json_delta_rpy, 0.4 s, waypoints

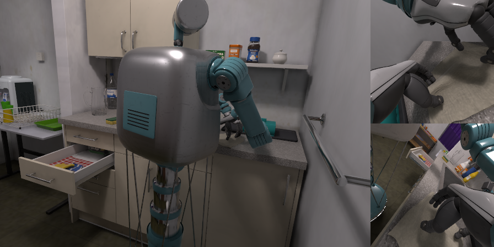R 402 -31 334, 1 3 -100, -16 99 3, 50, tips 15 15 124, 21 80 125, 4 79 125. L 531 -27 319, 0 0 -100, -2 100 0, 42, tips 15 -18 124, 21 -75 125, 4 -75 126. Base. Camera -669 -625 706, 76 61 -25, 64 -77 5

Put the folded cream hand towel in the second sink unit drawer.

{"right": {"position": {"x": 1.3, "y": 0.5, "z": -1.0}, "rotation": {"roll": -0.3, "pitch": 0.4, "yaw": -2.3}, "grip": 0.46, "thumb": {"thumb_x": 0.2, "thumb_y": 2.7, "thumb_z": 0.0}, "index": {"index_x": 0.0, "index_y": -1.8, "index_z": 0.0}, "middle": {"middle_x": 0.0, "middle_y": -1.0, "middle_z": 0.0}}, "left": {"position": {"x": 0.1, "y": -2.2, "z": 0.0}, "grip": 0.32, "thumb": {"thumb_x": 0.0, "thumb_y": -4.9, "thumb_z": 0.0}, "index": {"index_x": 0.0, "index_y": 5.9, "index_z": 0.0}, "middle": {"middle_x": 0.0, "middle_y": 5.9, "middle_z": -0.3}}, "base": {"forward": -0.2, "left": 0.0, "turn_left": 0.0}}
